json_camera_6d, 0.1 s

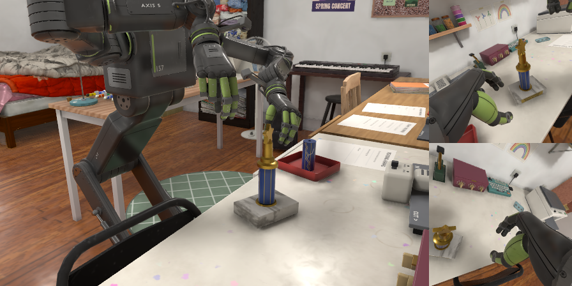R 18 -71 784, 3 95 32, 31 30 -90, 40, tips 15 19 124, 23 74 125, 6 75 125, -10 40 66, -22 39 60. L 164 -10 1006, -23 97 -10, -48 -2 87, 58, tips 15 -10 125, 24 -83 125, 7 -83 125, -10 -40 66, -21 -40 59. Base. Camera 1211, -2 -95 -32
{"right": {"position": [0.018, -0.071, 0.784], "rotation": [0.949, -0.125, 0.290, 0.314, 0.301, -0.900], "gripper": 0.040, "thumb": [0.015, 0.019, 0.124], "index": [0.023, 0.074, 0.125], "middle": [0.006, 0.075, 0.125], "ring": [-0.010, 0.040, 0.066], "little": [-0.022, 0.039, 0.060]}, "left": {"position": [0.164, -0.010, 1.006], "rotation": [-0.843, -0.254, -0.474, -0.484, -0.025, 0.874], "gripper": 0.058, "thumb": [0.015, -0.010, 0.125], "index": [0.024, -0.083, 0.125], "middle": [0.007, -0.083, 0.125], "ring": [-0.010, -0.040, 0.066], "little": [-0.021, -0.040, 0.059]}, "base": [0.000, 0.000, 0.000]}

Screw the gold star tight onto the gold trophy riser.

{"done": true}
